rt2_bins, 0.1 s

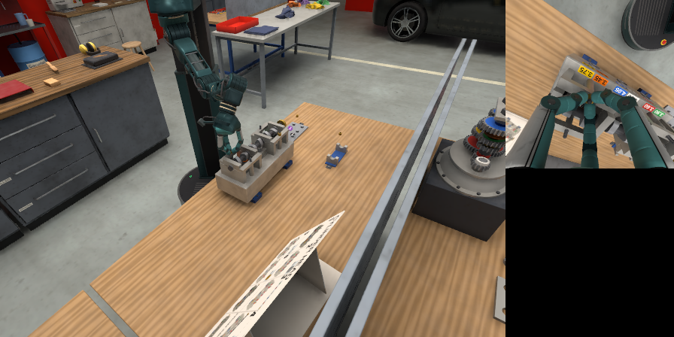R 594 289 180, 0 0 -100, -85 52 0, 7, tips 0 -12 152, 10 6 152, -10 6 152. Base. Camera 1426 475 799, -76 -10 -65, -8 100 -6

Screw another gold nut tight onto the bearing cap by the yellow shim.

0 128 128 128 128 128 127 219 128 128 128 128 128 128 128 128 128 128 128 128
